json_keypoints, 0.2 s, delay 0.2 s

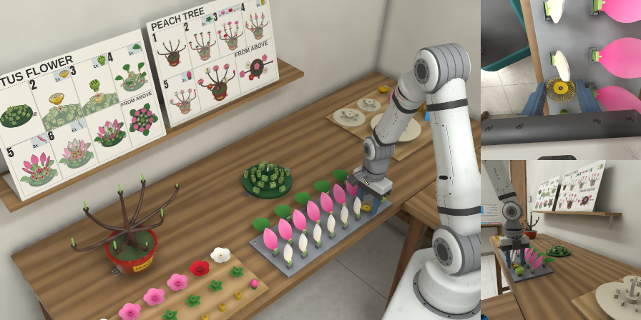R 354 -250 26, 0 0 -100, 95 -32 0, 45. Camera 59 990 1188, 40 -67 -63, -86 -52 1
{"arm": {"points": [354.1, -250.6, 145.6, 323.0, -240.0, 25.6, 384.8, -260.9, 25.5]}}

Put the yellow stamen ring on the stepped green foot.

{"arm": {"points": [354.2, -250.6, 151.3, 325.5, -240.8, 31.4, 382.6, -260.1, 31.3]}}
